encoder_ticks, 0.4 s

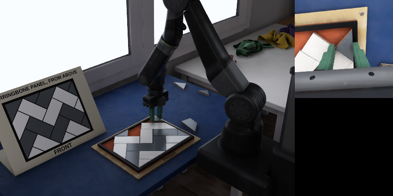R joints -15 44 106 0 30 15, 464 39 38, 0 0 -100, -1 -100 0, 34. Torso joints 492. Base. Camera -539 1053 903, 63 -61 -47, -70 -72 -1
1881,2545,3254,2050,2393,2217,34,492,0,0,2048

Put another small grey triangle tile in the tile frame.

1883,2549,3254,2050,2388,2216,49,492,0,0,2048
